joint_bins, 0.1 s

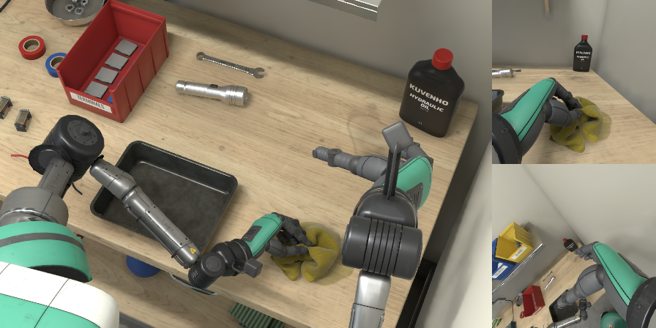R joints 128 19 -73 62 -68 74 -93, 488 73 639, -14 86 -49, 95 -2 -32, 96, tips 15 -12 123, 21 106 124, 4 106 125, -13 107 122, -28 104 102. L joints 51 65 -89 120 -20 -73 154, 502 251 51, 72 -23 -65, -54 -78 -32, 0, tips 16 -35 125, 22 -49 125, 6 -51 125, -12 -47 122, -28 -49 110. Torso joints 345. Camera 196 -371 1413, 16 52 -84, 94 -34 -3

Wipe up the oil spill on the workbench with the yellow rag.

128 128 128 128 128 128 128 255 128 128 128 128 128 128 128 128 128 128 128 128 128 128 128 127 121 128 125 128 124 127 0 128 128 128 128 128 128 128 128 128 128 128 128 128 128 128 128
